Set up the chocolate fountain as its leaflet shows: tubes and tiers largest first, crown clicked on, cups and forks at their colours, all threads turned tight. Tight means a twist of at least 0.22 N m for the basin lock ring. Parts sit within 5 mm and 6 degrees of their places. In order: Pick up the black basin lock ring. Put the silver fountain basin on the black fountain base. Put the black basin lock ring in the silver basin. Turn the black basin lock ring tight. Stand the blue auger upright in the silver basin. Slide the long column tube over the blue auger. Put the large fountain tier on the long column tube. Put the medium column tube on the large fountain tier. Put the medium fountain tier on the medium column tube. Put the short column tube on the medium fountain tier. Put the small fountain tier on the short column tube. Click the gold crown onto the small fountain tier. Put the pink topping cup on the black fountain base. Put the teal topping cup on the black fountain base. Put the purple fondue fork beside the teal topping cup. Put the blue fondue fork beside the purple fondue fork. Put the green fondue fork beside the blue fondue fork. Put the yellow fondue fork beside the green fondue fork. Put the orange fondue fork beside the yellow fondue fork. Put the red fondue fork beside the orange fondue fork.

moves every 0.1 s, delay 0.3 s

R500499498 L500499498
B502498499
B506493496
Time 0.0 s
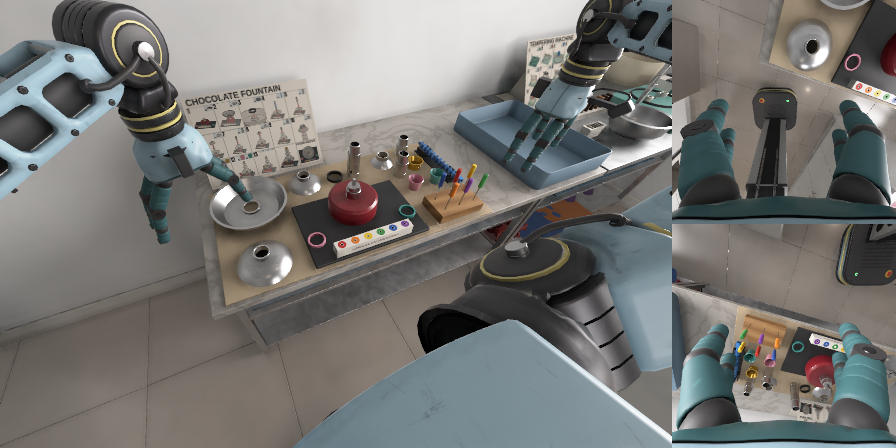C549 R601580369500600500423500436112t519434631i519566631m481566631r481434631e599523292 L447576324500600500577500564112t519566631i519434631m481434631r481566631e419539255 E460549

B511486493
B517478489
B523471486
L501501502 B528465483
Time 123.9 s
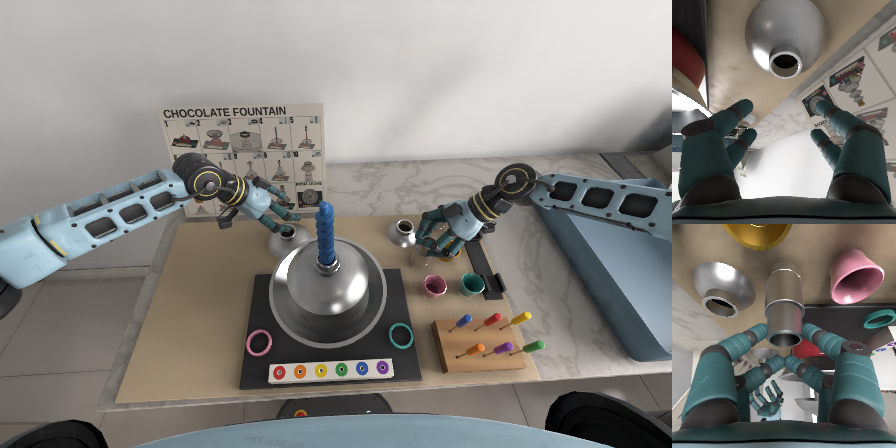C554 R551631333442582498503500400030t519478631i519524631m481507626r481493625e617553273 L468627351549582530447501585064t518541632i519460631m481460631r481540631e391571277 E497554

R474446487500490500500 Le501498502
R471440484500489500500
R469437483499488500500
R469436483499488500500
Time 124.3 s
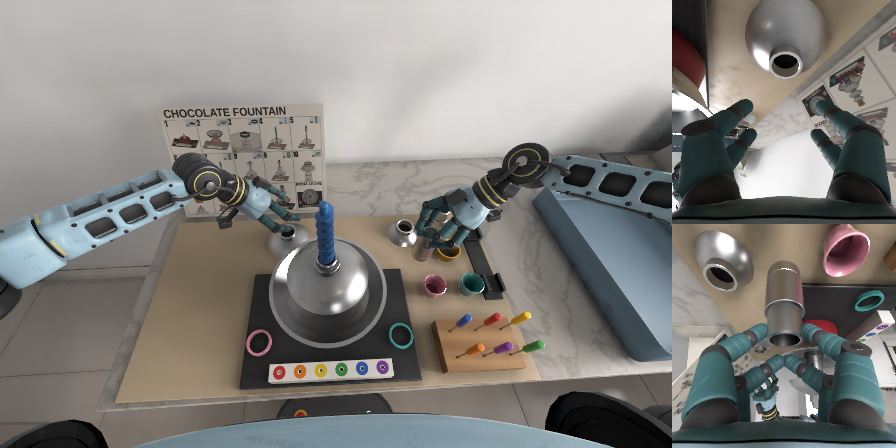C554 R547618331443582495509501400030t519478631i519524631m481507626r481493626e617548272 L468627351549582530447501585064t518541632i519460631m481460631r481540631e391571277 E497554

R468436483499488500500
R468436483500488500500
R468435482500487500500
R468435482500487500500
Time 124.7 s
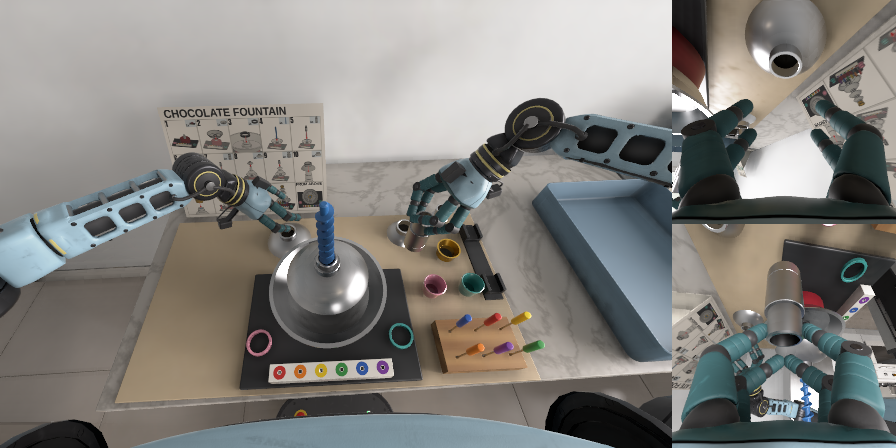C554 R537598326444582488522501402030t519478631i519524631m481507626r481493626e615542274 L468627351549582530447501585064t518541632i519460631m481460631r481540631e391571277 E497554

R468436483499487500500
R468436483499488501500e476472517
R468436483499488501500
R468436482500488501500
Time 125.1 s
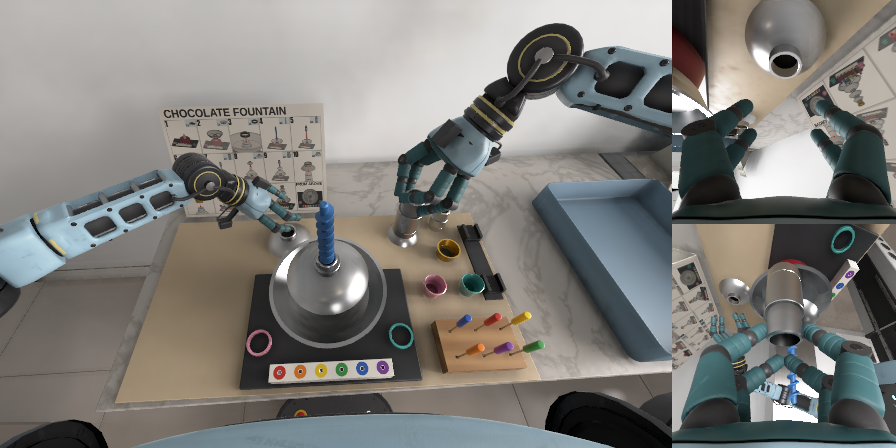C554 R527577321447583480535500406030t519478631i519524631m481507626r481493626e610534279 L468627351549582530447501585064t518541632i519460631m481460631r481540631e391571277 E497554

R468437482500488500500
R467437482500488501500
R464440480500487501500
R461447478500486501500e456473513
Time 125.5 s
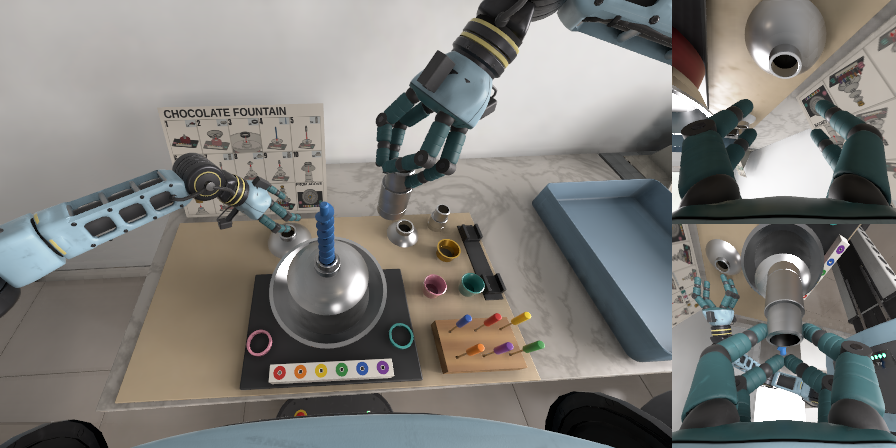C554 R516556315450582473548500412030t519478631i519524631m481507626r481493626e601524284 L468627351549582530447501585064t518541632i519460631m481460631r481540631e391571277 E497554

R459466477500484500500e456479513
R459487478499484500500e460488513
R467506482499486501500e470498513
R477517487500489501500e481504511
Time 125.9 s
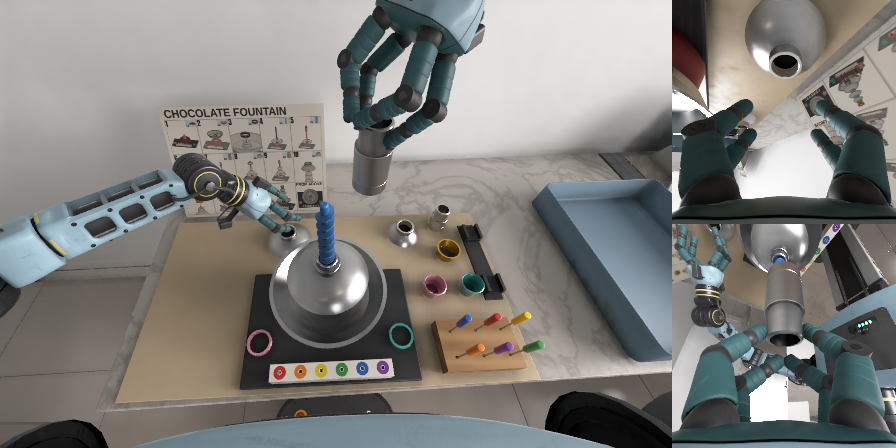C554 R504536309455582466561500421030t519478631i519524631m481507626r481493626e588516288 L468627351549582530447501585064t518541632i519460631m481460631r481540631e391571277 E497554

R489515492500493501500e491505507
hold
hold
hold
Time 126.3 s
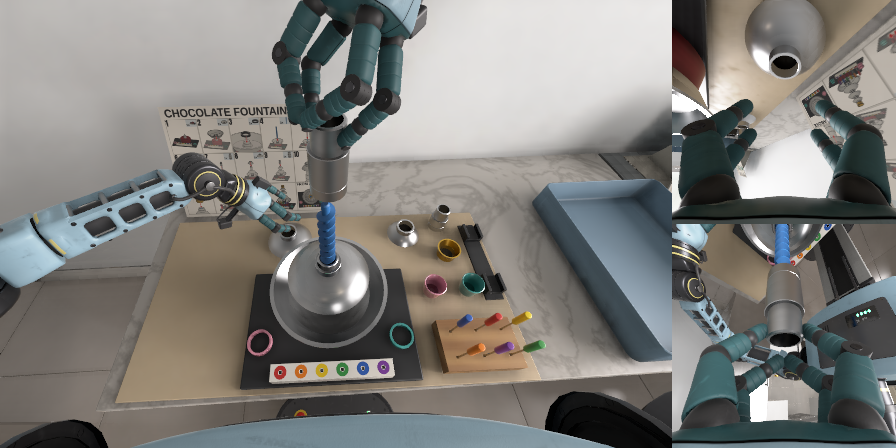C554 R494538304461582459572500431030t519478631i519524631m481507626r481493626e580515292 L468627351549582530447501585064t518541632i519460631m481460631r481540631e392570277 E497554

hold
hold
hold
hold
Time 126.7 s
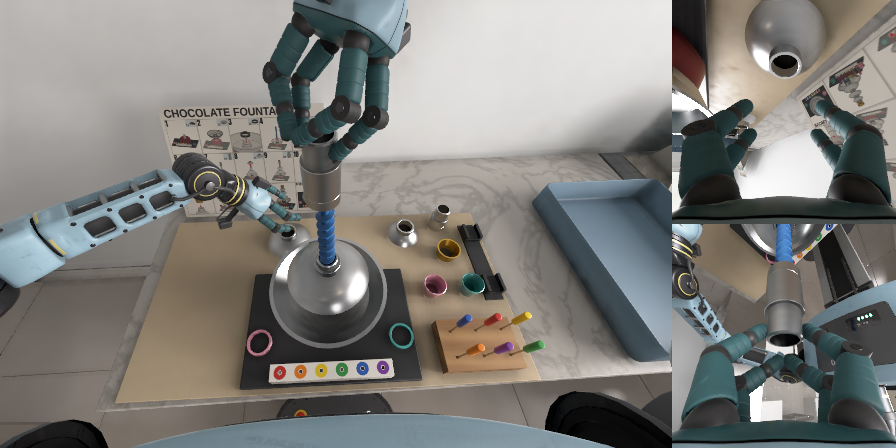C554 R493539303461582458574500432030t519478631i519524631m481507626r481493626e580515292 L468627351549582530447501585064t518541632i519460631m481460631r481540631e391571277 E497554

R502500499
hold
R502500499
hold
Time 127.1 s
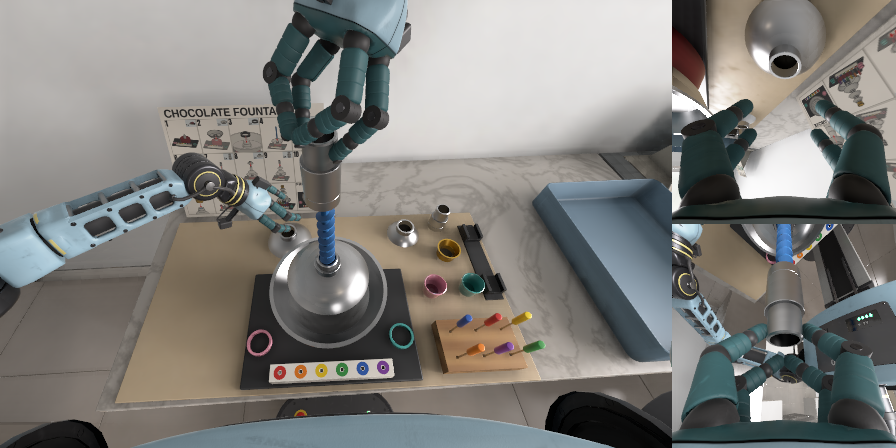C554 R493539303461582458574500432030t519478631i519524631m481507626r481493626e580515292 L468627351549582530447501585064t518541632i519460631m481460631r481540631e391571277 E497554

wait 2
R500504498501500499500
R500510499
R500519499
R500527499
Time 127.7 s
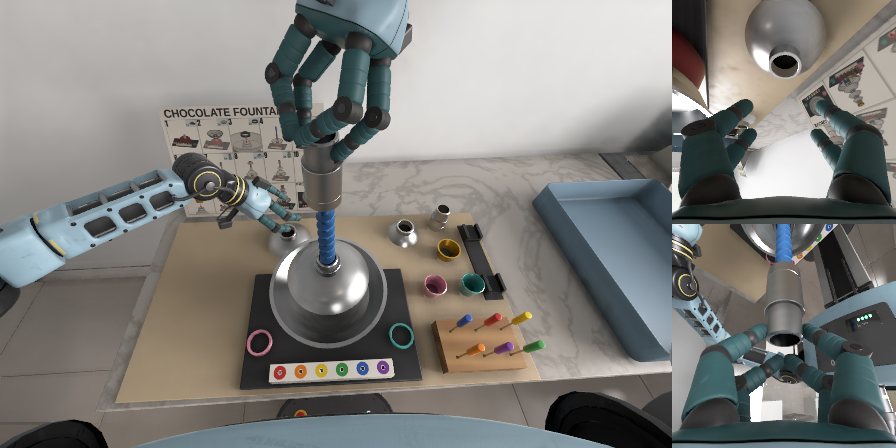C554 R494540303461582458574500432030t519478631i519524631m481507626r481493626e580516292 L468627351549582530447501585064t518541632i519460631m481460631r481540631e391571277 E497554

R501536499i500478493
R501543499
R501548499
R501551498e506517506
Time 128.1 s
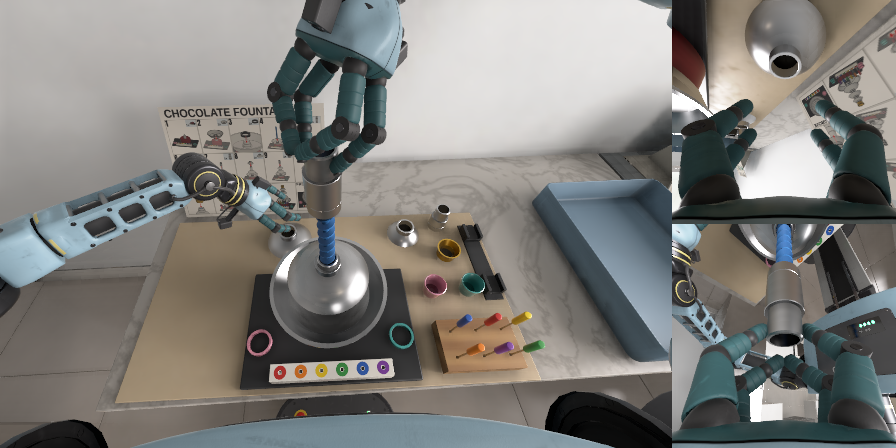C554 R493546303462583458574500432030t519478631i519524631m481507626r481493626e582518294 L468627351549582530447501585064t518541632i519460631m481460631r481540631e391571277 E497554

R501551498e505516505
R501548498
R501541499
R501533499
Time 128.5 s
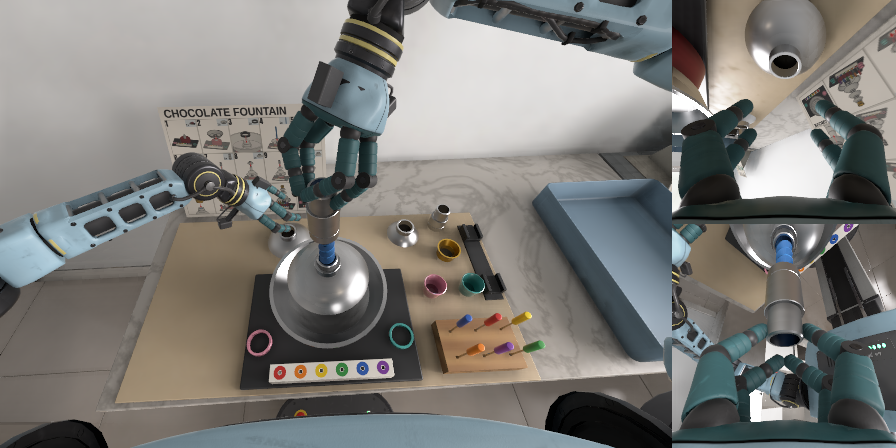C554 R493563303462582458574500432030t519478631i519524631m481507626r481493626e584524295 L468627351549582530447501585064t518541632i519460631m481460631r481540631e391571277 E497554

R501521499
R501510499
hold
hold
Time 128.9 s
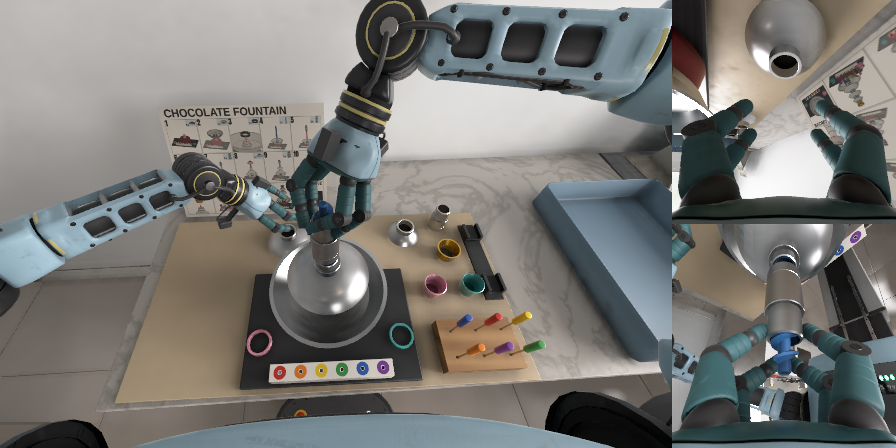C554 R493576303462582458574500432030t519478631i519524631m481507626r481493626e585529297 L468627351549582530447501585064t518541632i519460631m481460631r481540631e391570277 E497554

hold
hold
hold
R501502499500500499500
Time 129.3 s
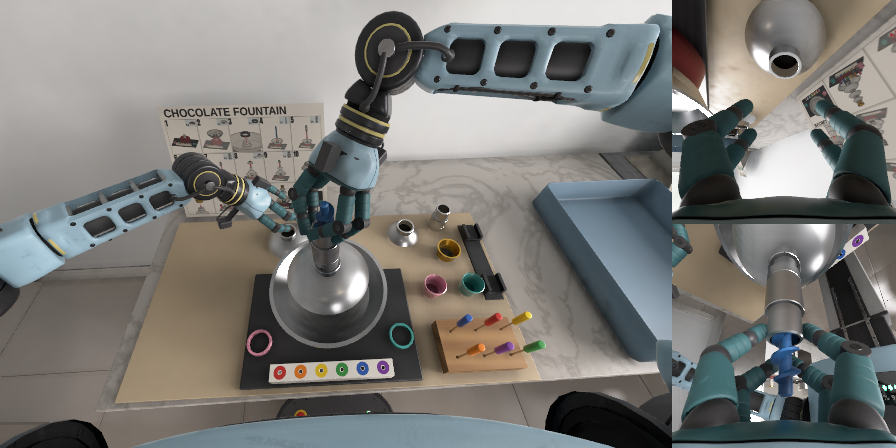C554 R493578303462583458574500432030t519478631i519524631m481507626r481493626e585529297 L468627351549582530447501585064t518541632i519460631m481460631r481540631e391570277 E497554

R501504499
R501506499
R501506499
R501507498
R501507498
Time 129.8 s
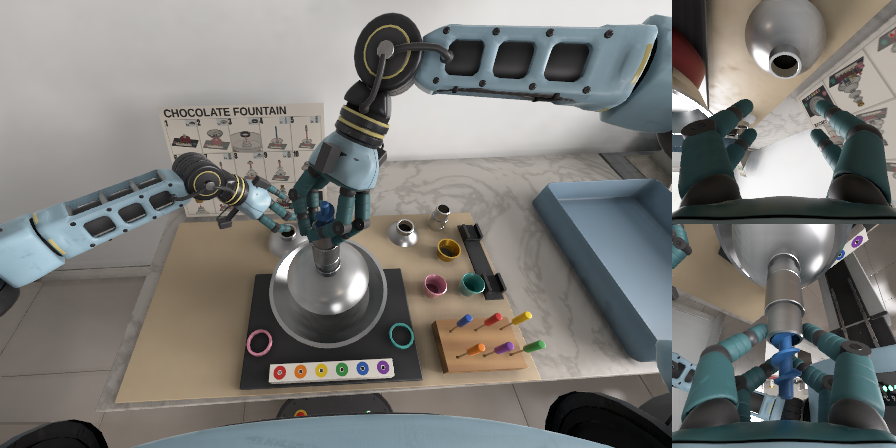C554 R493579304463583458574499432030t519478631i519524631m481507626r481493626e585529297 L468627351549582530447501585064t518541632i519460631m481460631r481540631e391570277 E497554

R501507499
R500506499
R500504499
R500499499
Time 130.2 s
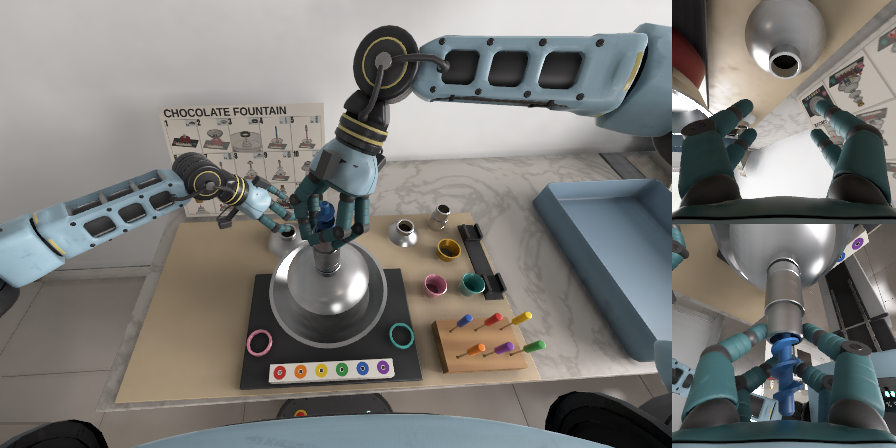C554 R493581303463583458574499432030t519478631i519524631m481507626r481493626e585530297 L468627351549582530447501585064t518541632i519460631m481460631r481540631e391570277 E497554

hold
hold
R500499498
hold
